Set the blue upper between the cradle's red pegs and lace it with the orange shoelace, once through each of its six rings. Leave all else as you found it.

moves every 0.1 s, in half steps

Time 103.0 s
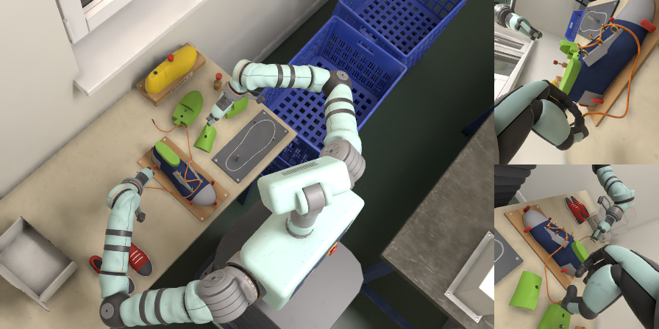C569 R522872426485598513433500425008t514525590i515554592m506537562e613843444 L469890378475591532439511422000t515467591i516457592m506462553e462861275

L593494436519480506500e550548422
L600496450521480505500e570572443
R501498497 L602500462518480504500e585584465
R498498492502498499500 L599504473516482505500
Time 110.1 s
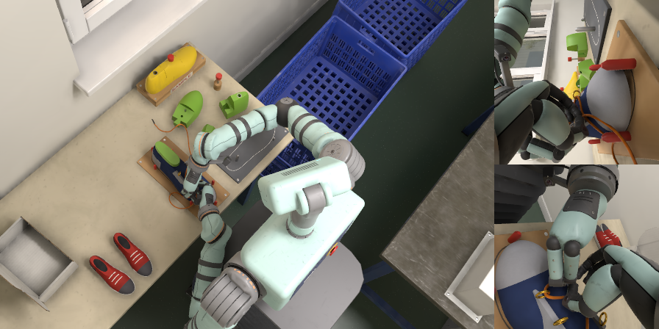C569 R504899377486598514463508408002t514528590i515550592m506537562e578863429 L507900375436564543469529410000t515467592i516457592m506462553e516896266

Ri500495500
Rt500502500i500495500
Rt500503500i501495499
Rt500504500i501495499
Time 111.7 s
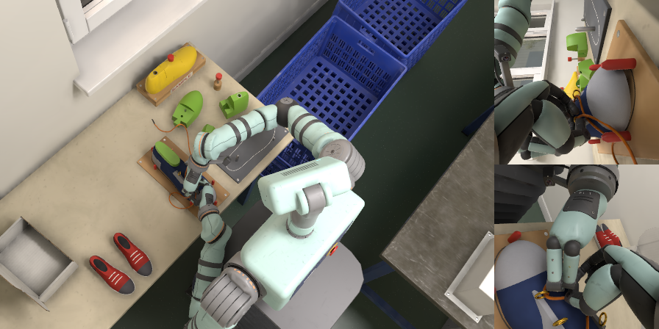C569 R504899377486598514463508408000t514533591i516543592m506537555e578863429 L507900375436564543469529410003t515471590i515449592m505464562e516896266

Li499500500
Li500501500
hold
R502496499501500502500 L504494498
R500496500503496505500 L506488495
R499494498506492511500 L511484492
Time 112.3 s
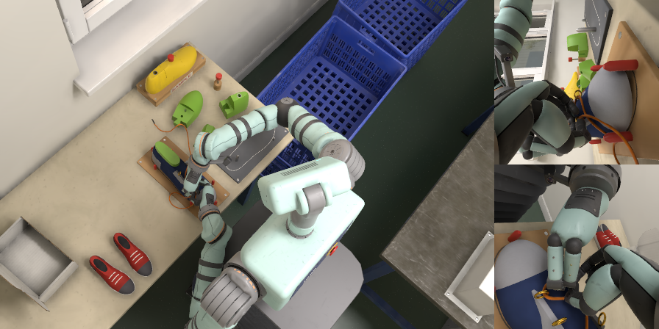C569 R504899377484598515464508407000t514533591i516543592m506537553e578863429 L507899375436564543469529410004t515473591i515448592m505464562e516896266

R498490496510490515500 L513480491
R495484496510490515500e502506495 L512476489
R495478496507494510500 L511472490500502500500
R496472497502500504500 L506470495498506501500
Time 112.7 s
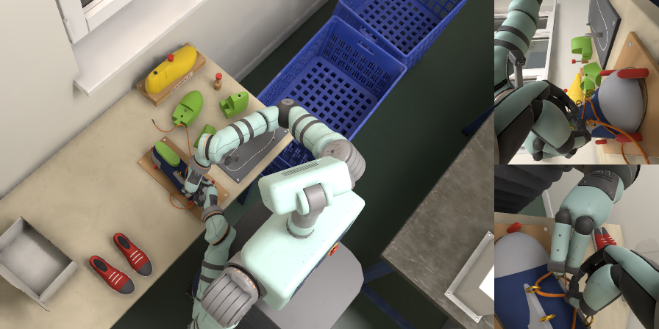C569 R502896376473594520469511406000t514533591i516543592m506537553e579864429 L510895373437564543468529410004t515473591i515448592m505464562e518896265

R494468510496506500500 L497472504493514504500
R490466523490512498500 L490476512488524504500
R486466530487518498500 L486478516486530503500
R485466532486518498500 L486478516484532504500
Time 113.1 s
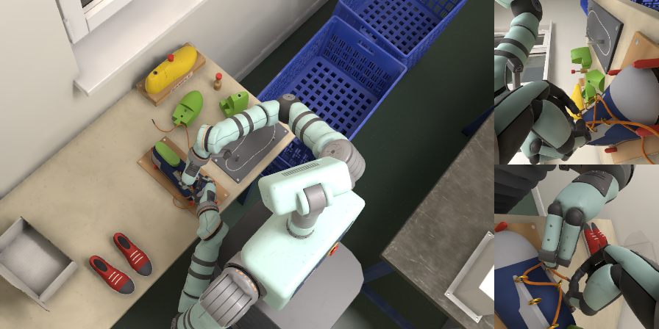C569 R500889381476596516461506408000t514533591i516543592m506537553e579860431 L508890375442566548453521414004t515473591i515448592m505464562e505894271

R491472525490514498500 L486478516485532506500
R494482514495510498500 L485478515485530506500
R498490505 L490482512486526503500
L493486508489518501500
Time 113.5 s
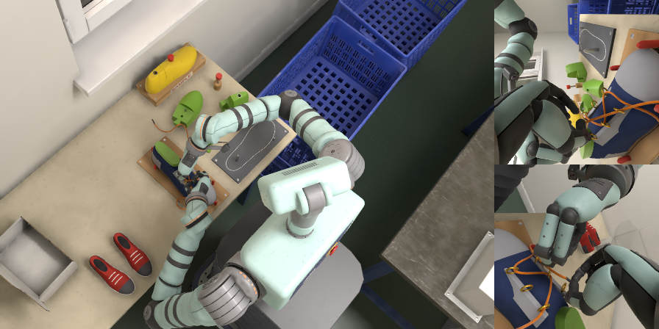C569 R498885385478597513454501411000t514533591i516543592m506537553e579858433 L505886379451570552434509425004t515473591i515448592m505464562e487886278

L497490504496510500500
hold
hold
L502498499
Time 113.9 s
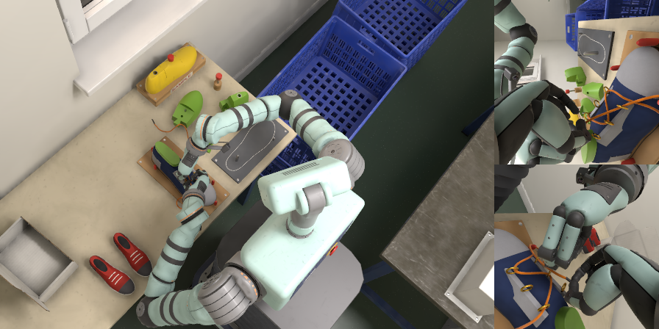C569 R498885385478597513454501411000t514533591i516543592m506537553e579858433 L505885380453571553431508428004t515473591i515448592m505464562e483884280

L500498500500498500500t500501500i500499500
L498498505504492498500
L495500512507486496500
L490502516509484495500t500501500
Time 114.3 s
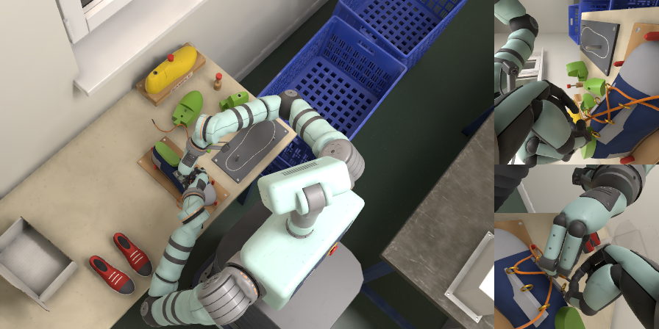C569 R498885385478597513454501411000t514533591i516543592m506537553e579858433 L504885381451570552435511425005t515473591i515447592m505464562e486886280

L489504517509482495500
L490504514
L495504507503496501500
hold
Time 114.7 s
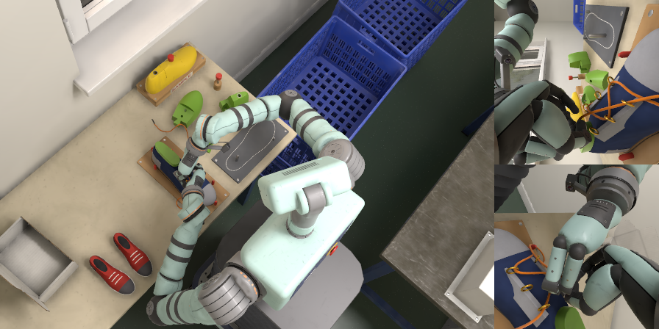C569 R498885385478597513454501411000t514533591i516543592m506537553e579858433 L501887384448569551442515420006t514474590i515447592m505464562e490888281

L500498500
hold
hold
Lt500497500i500503500
Lt500495500i500505500
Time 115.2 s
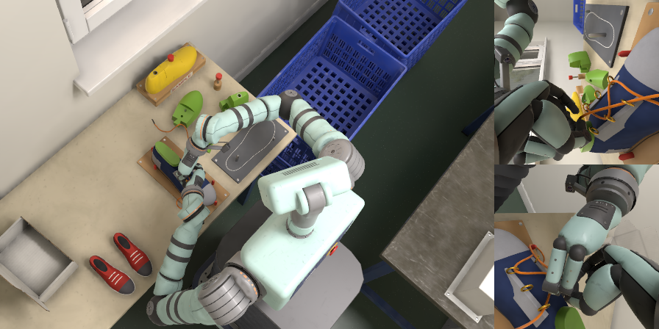C569 R498885385478597513454501411000t514533591i516543592m506537553e579858433 L501887385448569551442515420004t515473590i515449592m505464562e490888281

Li500505500
Lt500497500i501505500
Lt500498500i501505500
Lt500502500i501505500
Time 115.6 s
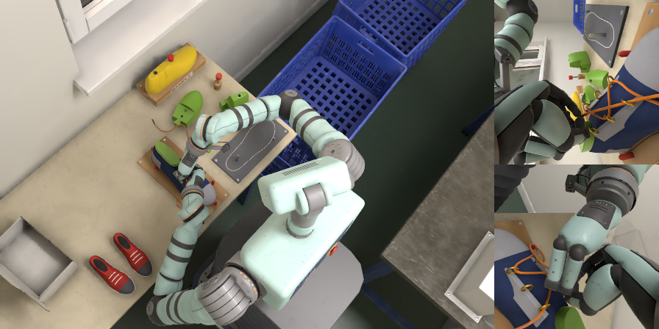C569 R498885385478597513454501411000t514533591i516543592m506537553e579858433 L501887385448569551442515420000t515469591i516455592m505464562e490888281

Li500505499
Li500505499
Lt500499500i500503499
Lt501493497i501505496m500500499
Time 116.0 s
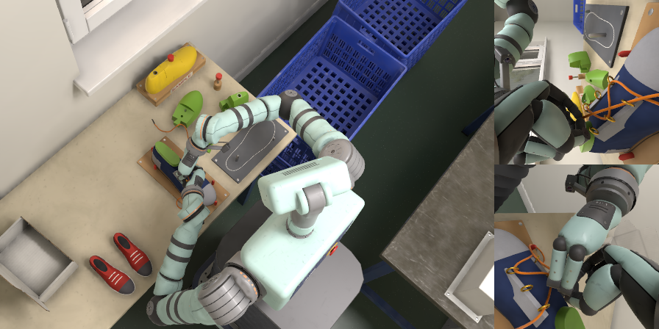C569 R498885385478597513454501411000t514533591i516543592m506537553e579858433 L501887385448569551442515420000t515471591i516458592m505464562e490888281

Lt502486493i503510492m500500497
Lt501489495i502509494
Lt500494497i501505496m500500497
Lt500496498i501504498m500500497
hold
Lm500500498
hold
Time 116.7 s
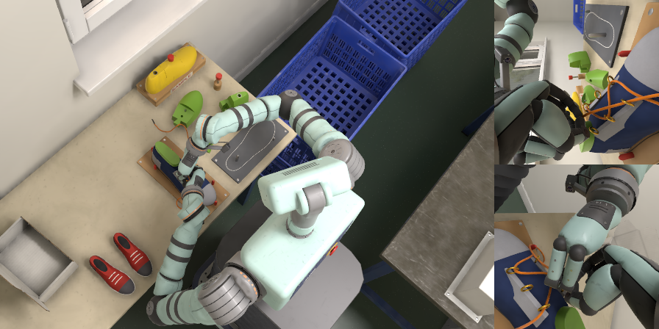C569 R498885385478597513454501411000t514533591i516543592m506537553e579858433 L501887385448569551442515420000t515469591i517458592m505463557e490888281

hold
Rt501508496i502492495
Rt499500500i500499500
Rt500499500i500501500
Rt500498500i500502500
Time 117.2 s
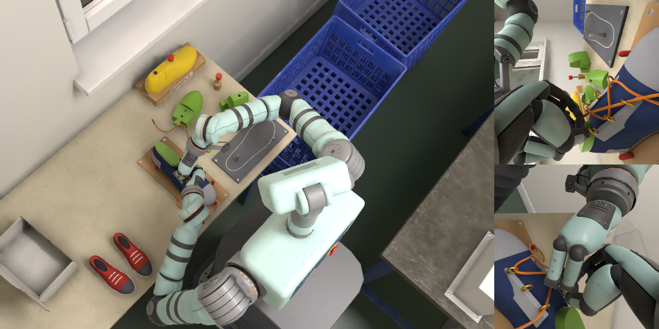C569 R498885385478597513454501411000t514532591i516544592m506537553e579858433 L501887385448569551442515420000t515469591i517458592m505463557e490888281

Rt500498500i499503500
Rt500497500i499503500
Rt500492500i499510499m500500503
Ri499508499m500500505
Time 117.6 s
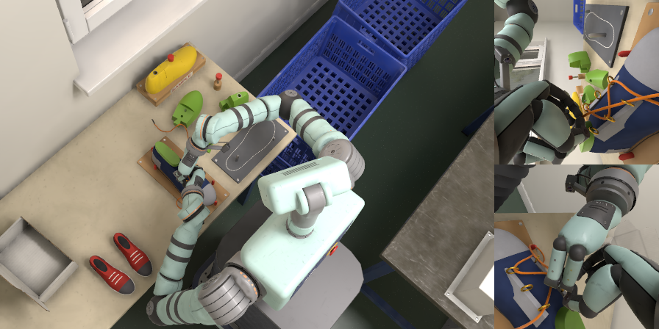C569 R498885385478597513454501411005t514526591i515550592m506537555e579858433 L501887385448569551442515420000t515469591i517458592m505463557e490888281

Rm499500505 Lm500500501
Rt500499500m499500505
Rt500501499m500500504
hold
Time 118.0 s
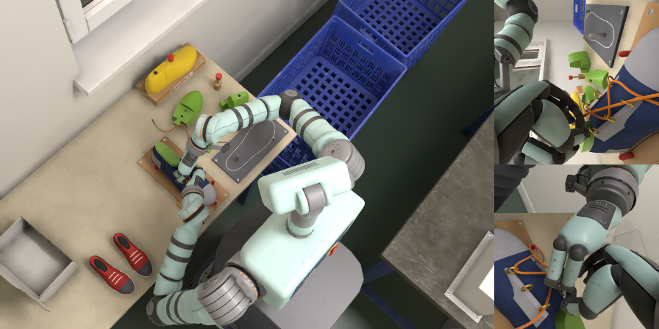C569 R498885385478597513454501411009t514524591i515554592m505537561e579858433 L501887385448569551442515420000t515469591i517458592m505463557e490888281

R500496500t500501500m500500502
R500490500
R499484503498502501500 L503498496497504499500
R500478509498506501500 L506500495494512501500
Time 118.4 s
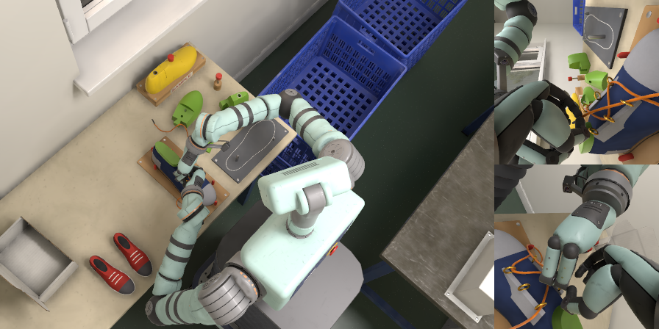C569 R498884385478597512453500412008t514525591i515554592m505537562e579857433 L501887384449570551441515421000t515469591i517458592m505463557e489887281

R507480521496512502500 L508502494490520503500t500495498
R516488535494520505500 L511502492486526503500i500505497m500500499
R525496543490526507500 L514502493483530502500t500494497
R531500547490528507500e565522507 L516504492481532503500m500499498
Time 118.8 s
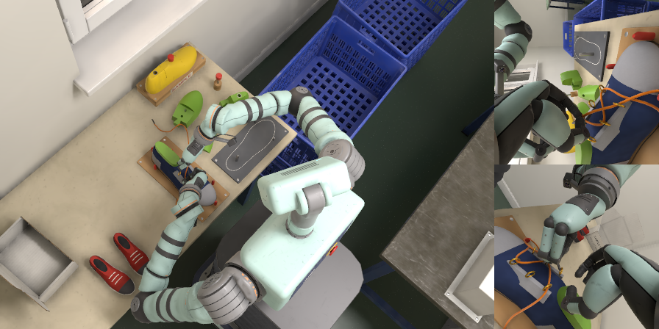C569 R501881394476596510439493421008t514525591i515554592m505536562e587857436 L504888383459574552425505434000t515469591i516458592m505463557e479881282

R535500545492526506500 L516504492481532503500t500495498i501504497m500499500
R536498540492524506500 L515504490482534500500m500500501
R534498534494520505500 L515506490482534500500
R527498526495516503500 L516510492481534503500m500501502
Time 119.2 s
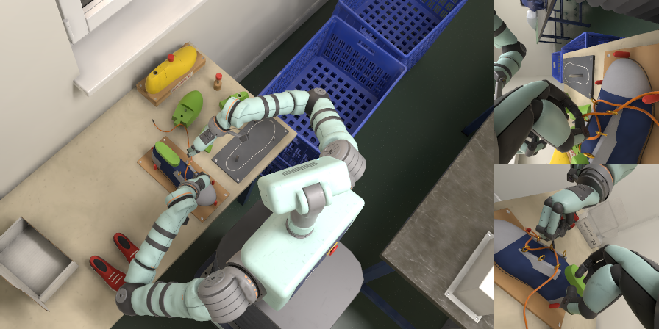C569 R509882402473596509427486433008t514525591i515554592m505536562e601860437 L508891381470581551411495456000t515469591i516458592m505463557e469871287

R518498518496510502500 L518512491481532503500
R511498508500504500500 L518514491483530502500e487478527
R504498500500502500500 L512516494485526501500
L508516498489520501500
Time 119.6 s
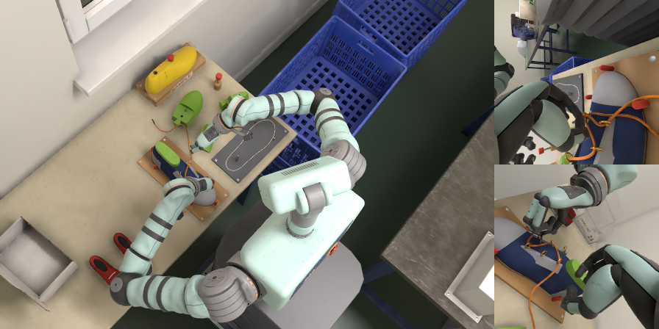C569 R511882404473596509424485436008t514525591i515554592m505536562e606860437 L511895380479586546403489477000t515469591i516458592m505464558e466866292

L504512500494512501500
L500508500
L498504501
hold
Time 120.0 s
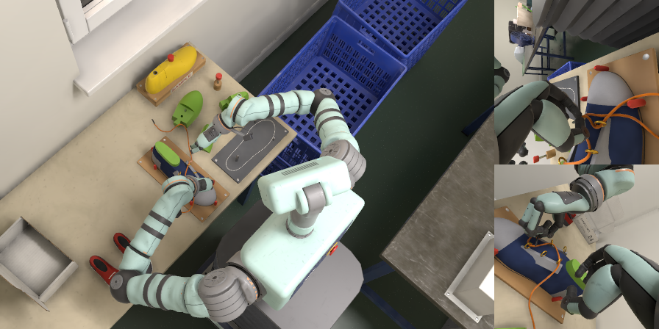C569 R510882404473596509424485436008t514525591i515554592m505536562e606860437 L511897380481587545403489480000t515469591i516458592m505464558e466865294

L501498497
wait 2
L500498500504492500500
L500498500506484499500
L500498500509478500500
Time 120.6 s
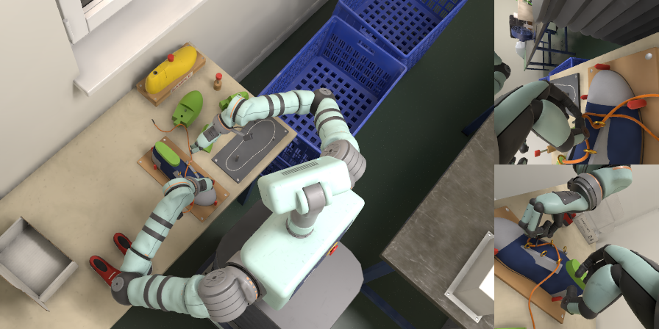C569 R510882404473596509424485436008t514525591i515554592m505536562e606860437 L511897380478586546404490474000t515469591i516458592m505464558e467867292

L499500503512472501500
L499500503513470500500
L499500503512470498500
L499500503511470499500
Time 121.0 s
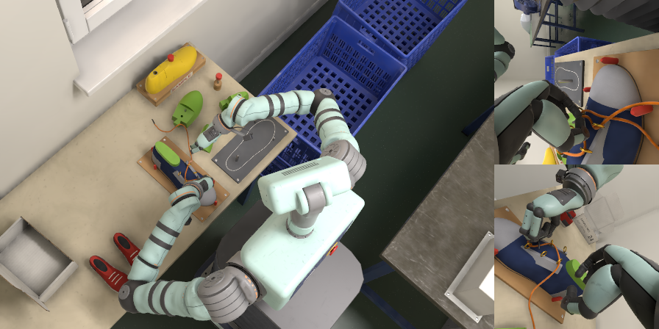C569 R511882404473596509424485436008t514525591i515554592m505536562e606860437 L510897381469582547412494453000t515469591i516458592m505464558e472874288

L499500503512470501500
L499500503512476501500
L500498500509482500500
L500498500504488500500
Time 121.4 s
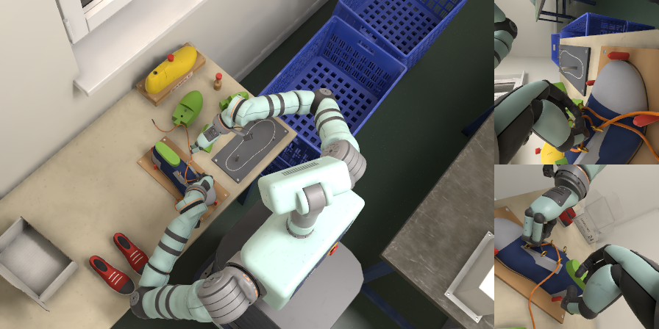C569 R511882404473596509424485436008t514525591i515554592m505536562e606860437 L510898382460579547422498437000t515469591i516458592m505464558e479880285

hold
hold
hold
R504496503497498506500 L502496499503500501500
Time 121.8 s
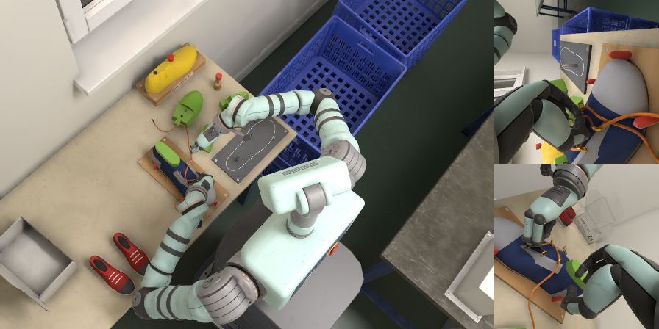C569 R510882404473596509424485436008t514525591i515554592m505536562e606860437 L509898382459579546424498435000t515469591i516458592m505464558e480881285

R507494505490496512500 L502496504505500502500
R511494508484494517500 L500496509505500502500m500499499
R510496511482494518500 L499498512507500501500
R506498508489496513500 L501498511511502503500
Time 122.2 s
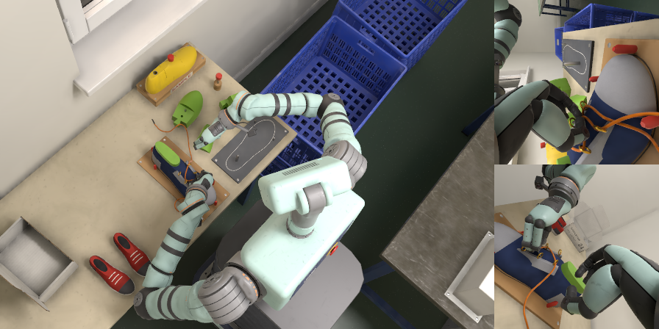C569 R512881406462593498430470436008t514525591i515554592m505536562e613863435 L509898384458576549424501435000t515469591i516458592m505463557e481882285

R504498503497498506500 L502498508513506507500
L500498509514514510500
L500498509514520513500e487490496
L499498507511518512500
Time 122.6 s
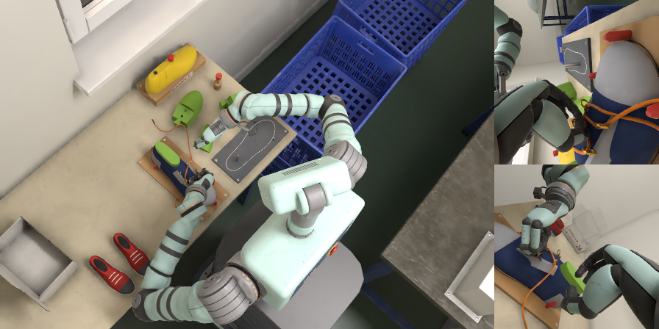C569 R512881407460592496431467436008t514525591i515554592m505536562e614864434 L509897387459567562417500444000t515469591i516458592m505463557e480881284

L500496504507512510500
L501496502503506505500
hold
hold
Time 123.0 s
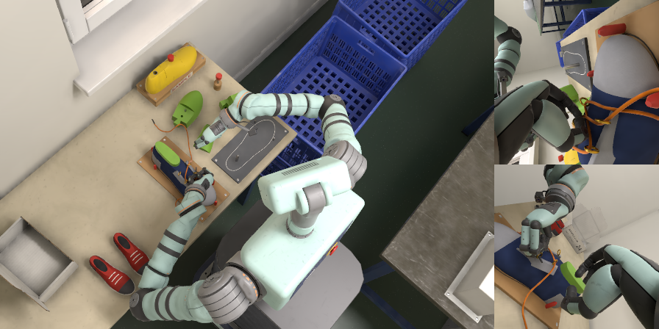C569 R512881407460592496431467436008t514525591i515554592m505536562e614864434 L509897388459564565415499448000t515469591i516458592m505463557e478880284

hold
hold
R497504486494504505500
R494512471486510512500
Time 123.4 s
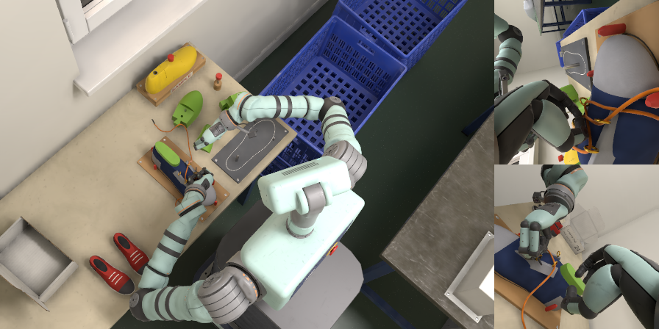C569 R511882405457590494431463438008t514525591i515554592m505536562e615865433 L509897388459564565415499448000t515469591i516458592m505463557e478880284

R492520459480514517500e514564445
R488526447474518520500
R489528449473518521500
R495530455476516519500
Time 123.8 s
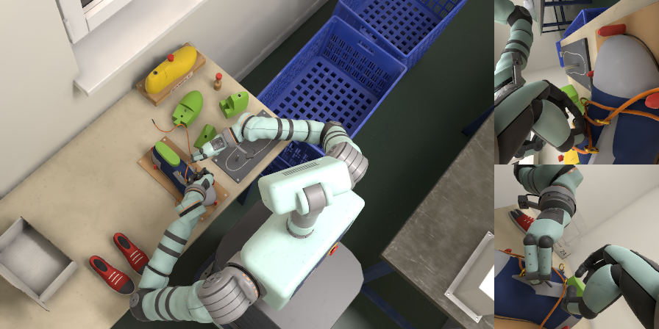C569 R509888394443581483431442457008t514525591i515554592m505537562e619880419 L509897388459564565415499448000t515469591i516458592m505463557e478880284

R499528469485514515500
R501526481491508509500
R500522491496504505500
R498518496
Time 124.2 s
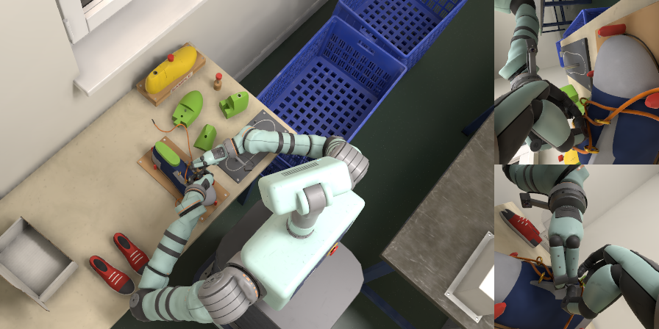C569 R508894391437576482432436465008t514525591i515554592m505537562e622886409 L509897388459564565415499448000t515469591i516458592m505463557e478880284

R496512497
R496506497
R499502498
hold
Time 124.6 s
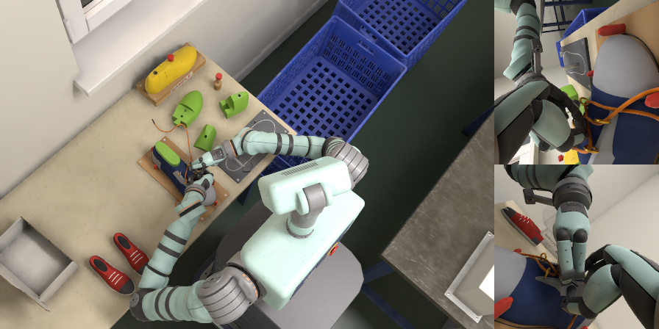C569 R508896390437576482432436464008t514525591i515554592m505537562e622887409 L509897388459564565415499448000t515469591i516458592m505463557e478880284

hold
hold
Rt501504500i501495500
hold
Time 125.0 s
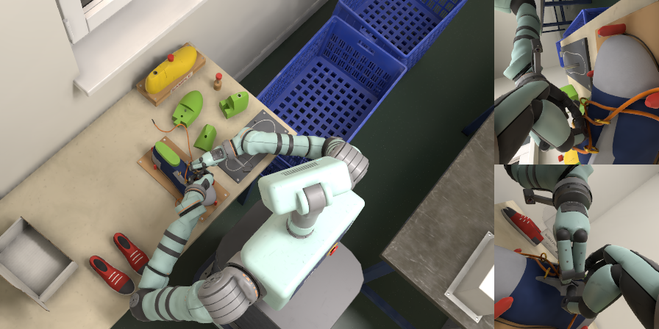C569 R508896390438576482432436464005t515526591i515552592m505537562e622887409 L509897388459564565415499448000t515469591i516458592m505463557e478880284

Rt500504500i500495500
Ri500495500
Ri501495500
Rt500502500i501495500
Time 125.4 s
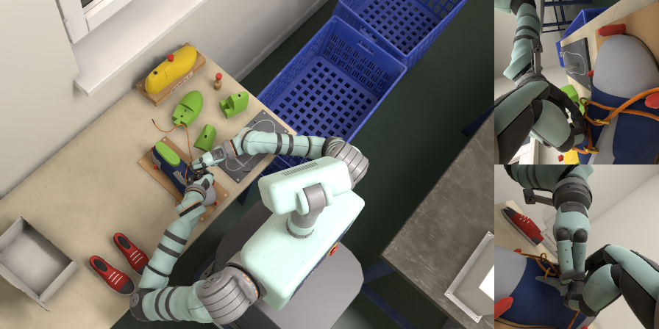C569 R508896390438576482432436464000t515529591i516546592m505537562e622887409 L509897388459564565415499448000t515469591i516458592m505463557e478880284

Rt500504500i501495500
hold
Rt500500499i500499499
Rt500502498i500496497m500500499
